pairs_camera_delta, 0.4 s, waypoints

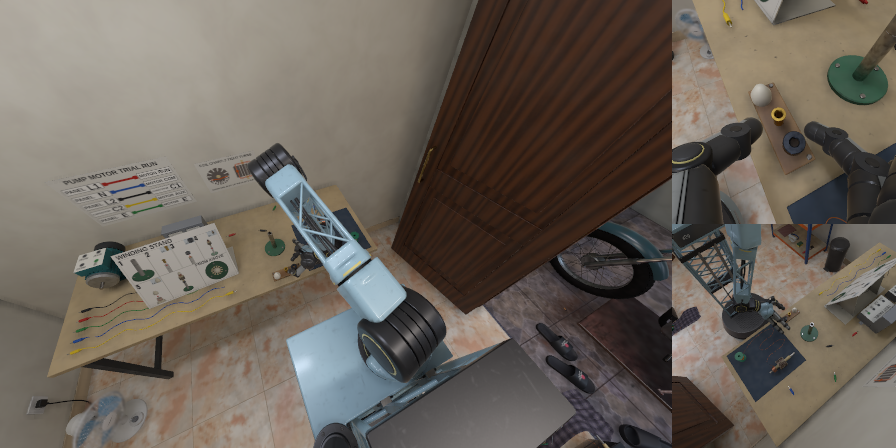R -219 205 1134, -74 37 55, 8 -78 62, 45, tips 0 -36 176, 30 125 157, 0 33 178, -30 125 157. Base. Camera 1091, 0 -62 -78

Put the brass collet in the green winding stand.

position x=-24 y=+22 z=+21 rotation rx=+0.0 ry=+0.1 rz=+0.0 grip=-18 thumb thumb_x=+0 thumb_y=+7 thumb_z=-1 index index_x=+0 index_y=-2 index_z=+1 middle middle_x=+0 middle_y=-8 middle_z=-2 ring ring_x=+0 ring_y=-2 ring_z=+1 | base forward=+0 left=+0 turn_left=+0.0
